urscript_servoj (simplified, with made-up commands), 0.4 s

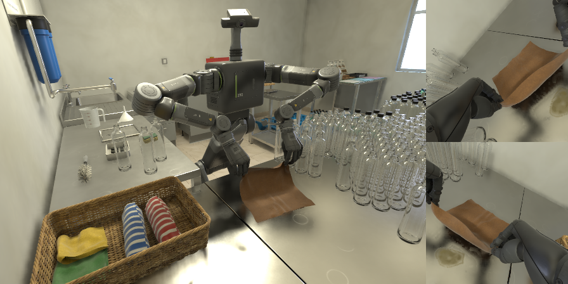R joints 84 75 -122 137 24 -51 99, 314 -232 118, -8 25 -97, 99 -9 -10, 0, tips 14 42 124, 22 51 126, 2 46 125, -13 47 121, -27 49 109. L joints 88 17 -117 115 42 -65 94, 367 -18 114, -10 4 -99, -93 36 11, 0, tips 15 -49 123, 24 -54 127, 4 -50 125, -12 -47 122, -28 -48 109. Torso joints 363. Base. Camera 944 -806 604, -77 52 -38, 57 82 -4
right: servoj([1.4728, 1.3026, -2.1332, 2.3988, 0.4162, -0.8982, 1.7287])
right: rq_move(255)
right: set_thumb([0.014, 0.042, 0.124])
right: set_index([0.022, 0.051, 0.126])
right: set_middle([0.002, 0.046, 0.125])
right: set_ring([-0.013, 0.047, 0.121])
right: set_little([-0.027, 0.049, 0.109])
left: servoj([1.5431, 0.2942, -2.0342, 2.0052, 0.7357, -1.1362, 1.6483])
left: rq_move(255)
left: set_thumb([0.015, -0.049, 0.123])
left: set_index([0.024, -0.054, 0.127])
left: set_middle([0.004, -0.050, 0.125])
left: set_ring([-0.012, -0.047, 0.122])
left: set_little([-0.028, -0.048, 0.109])
set_torso([0.363])
set_base([0.000, 0.000, 0.0000])

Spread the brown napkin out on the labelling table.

right: servoj([1.4925, 1.2978, -2.1261, 2.3777, 0.4642, -0.8860, 1.6995])
right: set_thumb([0.019, 0.073, 0.109])
right: set_index([0.019, 0.031, 0.117])
right: set_middle([0.005, 0.039, 0.121])
right: set_ring([-0.013, 0.047, 0.122])
left: servoj([1.5484, 0.2941, -2.0277, 1.9864, 0.7543, -1.1214, 1.6285])
left: set_thumb([0.019, -0.076, 0.109])
left: set_index([0.019, -0.033, 0.117])
left: set_middle([0.005, -0.041, 0.121])
left: set_little([-0.028, -0.049, 0.109])
